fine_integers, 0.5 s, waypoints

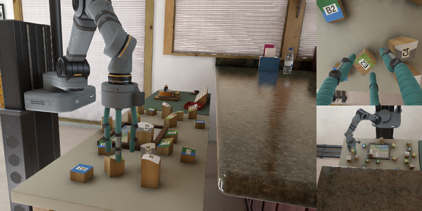R 481 -336 68, 0 0 -100, 68 74 0, 66. Base. Camera 726 -951 361, -21 95 -23, 97 22 4
48118,-33627,6757,-11411,-29216,-36,6611,0,0,0

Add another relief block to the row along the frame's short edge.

48131,-33657,4997,-11405,-29238,-20,2610,-1,40,1
